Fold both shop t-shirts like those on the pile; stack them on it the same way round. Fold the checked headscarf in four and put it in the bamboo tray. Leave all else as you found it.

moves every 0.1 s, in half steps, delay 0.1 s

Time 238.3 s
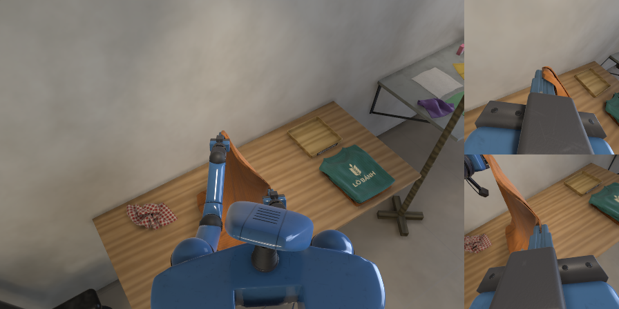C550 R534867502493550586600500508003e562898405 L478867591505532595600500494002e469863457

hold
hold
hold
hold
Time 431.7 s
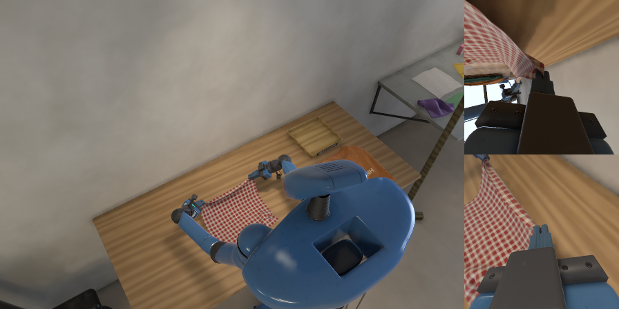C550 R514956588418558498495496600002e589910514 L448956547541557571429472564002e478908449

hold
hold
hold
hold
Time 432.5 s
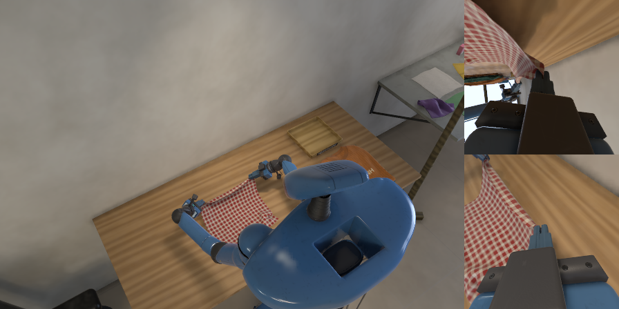C550 R515954587418558498495496600002e589911513 L448955547541557571429472564002e478909448

R514470479500500504500 L514470479502500498500
R516468474 L516466476504500498500
R516464474498500504500 L515462472504500498500
R517458472498500504500 L517458470504500498500
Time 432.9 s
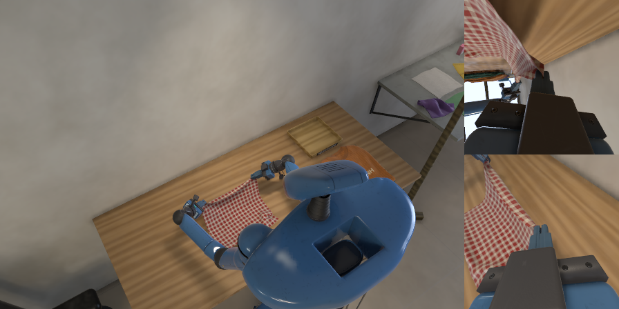C550 R517948582417556499495495600002e592915508 L451948542542555572428471564002e482913443

R519454466500498504500 L521454468504502498500
R522448462501498506500 L524450461504502498500
R526444459499500506500 L526446457504500498500
R528442455499500506500 L528442455506500495500
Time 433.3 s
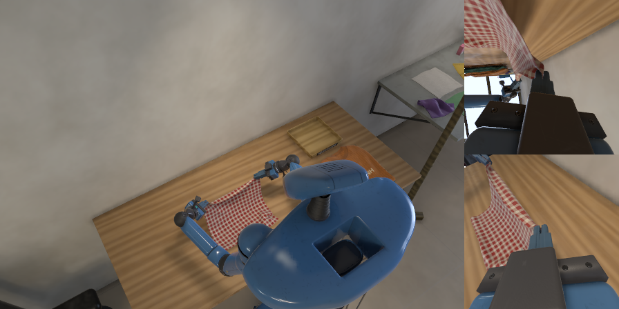C550 R522938575415553498495495600002e595918501 L455938535543553573428471563002e487917436

R529440451501498508500 L529438451506502495500
R531436449499500510500 L531436449506502495500
R531434447499502510500 L533434449508500495500
R533436445499502510500 L533434447510500495500
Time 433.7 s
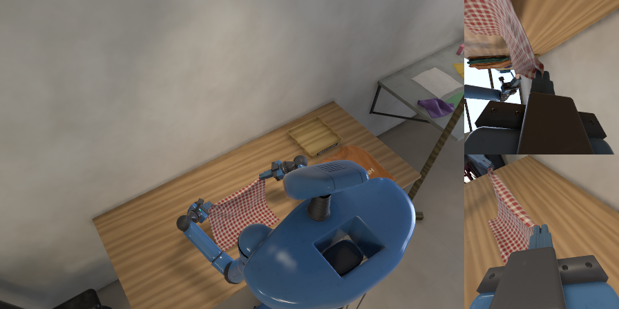C550 R528925565413548499496495600002e599921492 L462925524544549575427470562002e493920429

R533436445499502510500 L533436445509502493500
R531438447499500512500 L533438447509502493500
R529440449501500512500 L533440449509502493500
R529444451501502510500 L531442451509502493500
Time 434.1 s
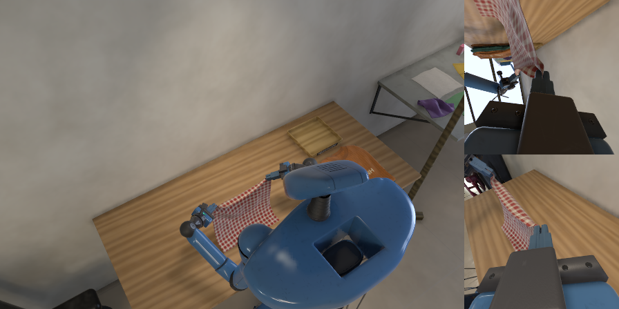C550 R536911553409542500498495600002e603924484 L469911512546542578426469560002e498923422

R528446453499502510500 L528446455510500495500
R524450457499502512500 L526450459510500495500
R523456464499502512500 L523454464509502493500
R521460468499502510500 L521460468509502493500
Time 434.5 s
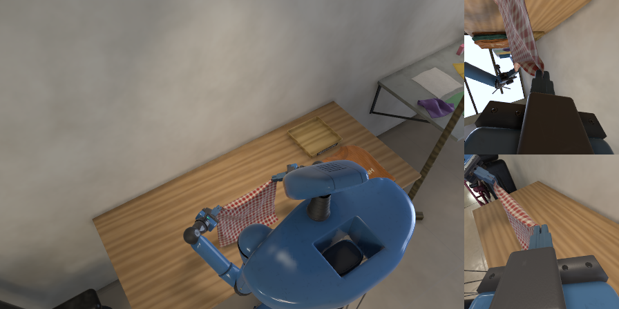C550 R542899542406534502500495600002e605925476 L475899502547535581425467557002e503924418

R517464470501500508500 L517466470508500495500
R514470475501500508500 L516470474508500495500
R514474477501502508500 L514472477506502495500
R512474479501502506500 L514474479506502497500
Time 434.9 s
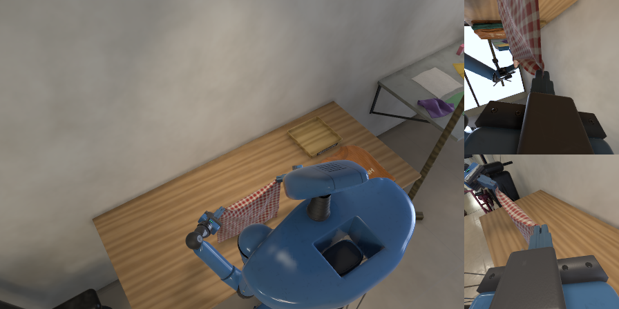C550 R546891536404528503502495600002e606925472 L480891495548528583424467555002e505925415

R510478481499500506500 L512478483506500497500
R507488489 L507486489
hold
hold
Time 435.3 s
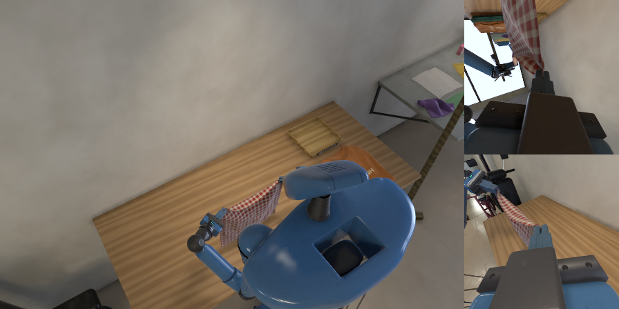C550 R548887532403524504503495600002e606925470 L482887491549524584423466555002e507925414

hold
hold
L500500500
hold
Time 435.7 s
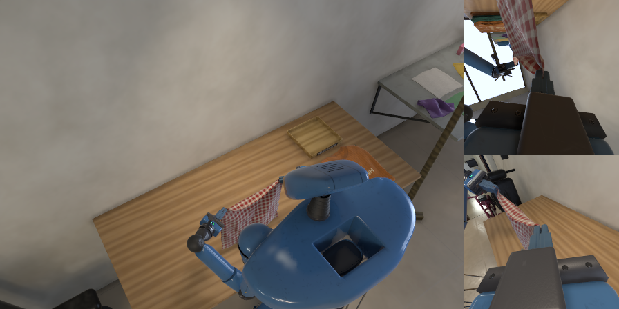C550 R548887532403524504503495600002e606925470 L482887491549524584423467555002e506925414

hold
hold
hold
hold
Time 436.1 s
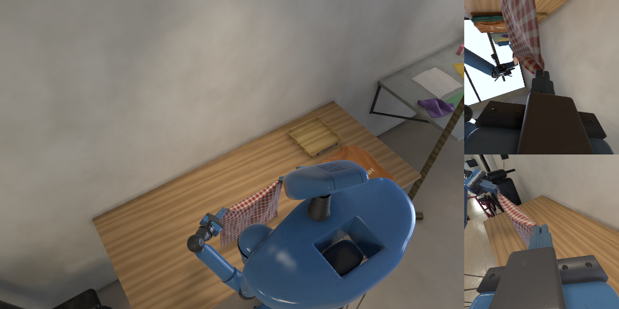C550 R548887532403524504503495600002e606925470 L482887491549524584423467555002e506925414

R500506500 L500506500
R498512502500500498500 L498514502498500500500
R498516504 L496516504
R497516506502500498500 L496516504498500502500
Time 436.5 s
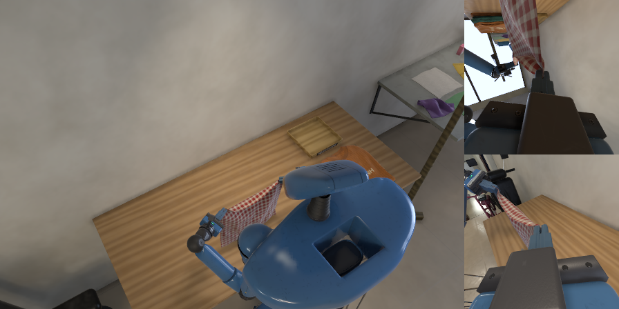C550 R548889533403525504503495600002e606925469 L482889492549525583423467555002e507925414

R497516506500500496500 L497516506496500502500
R497516506500500496500 L495516509496500502500
R495518511500500496500 L493518509496500502500
R493518513500500496500 L493518509
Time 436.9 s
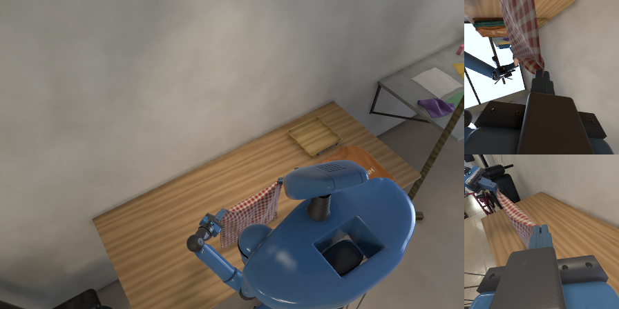C550 R547892534404527504503495600002e606925469 L481892493549527583424467556002e507925414

R493516513500500496500 L491516513498500502500
R491516515500500496500 L489514515496500502500
R488514521500500496500 L488514519496500502500
R484512526502500496500 L486514523496500502500
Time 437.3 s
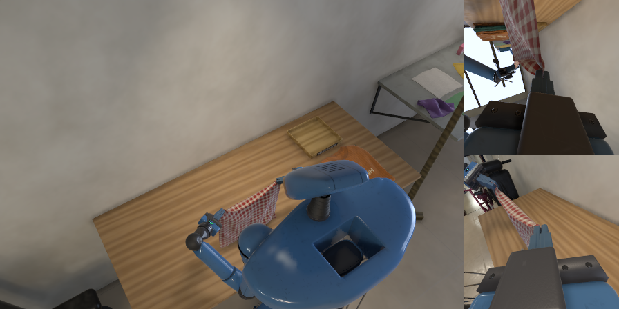C550 R546896537405530503502495600002e606925470 L479896496549530582424467557002e506925415

R483512530502498496500 L481512530496500502500
R479510534500498496500 L477510536496498502500
R476512541499498494500 L476512541494498503500
R474514543499498494500 L474514543494500503500
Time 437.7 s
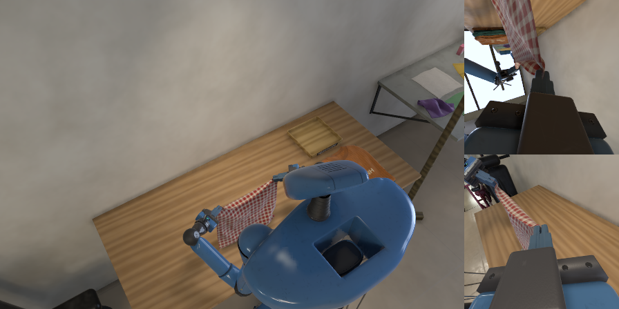C550 R542899543406533502501495600002e605925477 L475898502548533581425468557002e502924418

R474516545499500494500 L474516543494500505500
R474520545499500494500 L472520543
R474526545501500494500 L472526545494498503500
R472530545501500492500 L472532545492496505500
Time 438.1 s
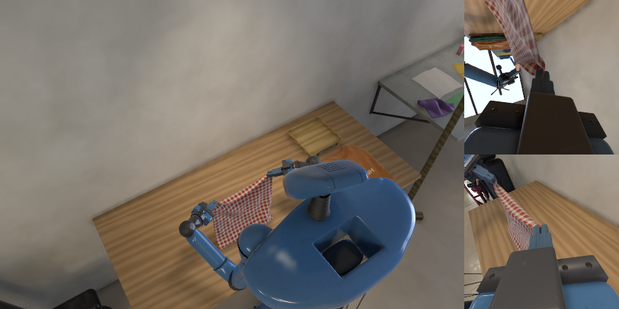C550 R536902553407537501499496600002e602923486 L469902512547537580426468559002e496922424

R472536547499500492500 L472536547492496505500
R472542547499500492500 L470542547494496505500
R472546547501500492500 L470546547494498505500
R472546545501502492500 L472546545492498505500
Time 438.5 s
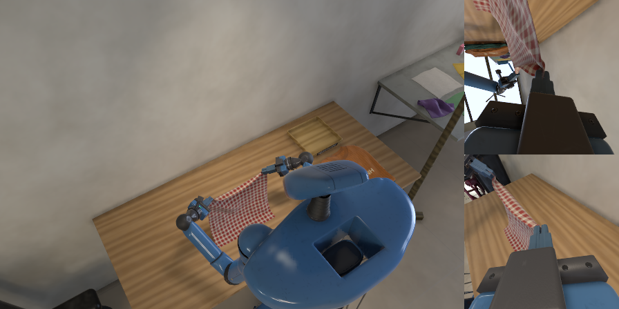C550 R529911564409542500498496600002e599921494 L463911523545542579425469559002e491920430

R474546543499502492500 L474546541494496505500
R478544540499502494500 L474544539494496503500
R478542538501502494500 L475542537494496503500
R479542536 L477542536
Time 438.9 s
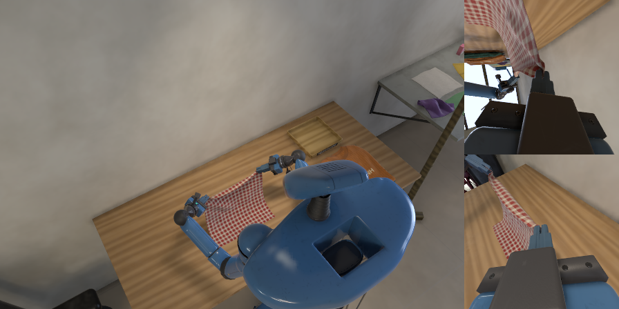C550 R523921573412547501498496600002e596919500 L456921532542547577425470559002e487917435

R481540534500502496500 L481542532496498502500
R483540530500504496500 L481540530496498502500
R483536528502504496500 L481536528496498502500
R484536526500502496500 L484536526496498502500
